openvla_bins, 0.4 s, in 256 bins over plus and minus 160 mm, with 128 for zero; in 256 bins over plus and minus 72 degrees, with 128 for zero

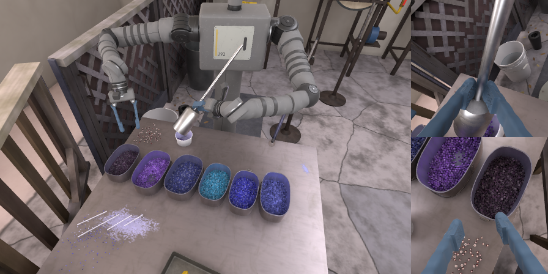R -332 -45 1081, 12 92 37, -95 21 -22, 50. L -33 -138 1104, -57 -16 80, 74 33 59, 13. Camera 874, 1 -71 -70

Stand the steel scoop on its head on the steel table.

128 128 128 128 128 128 103 128 127 124 133 126 123 1
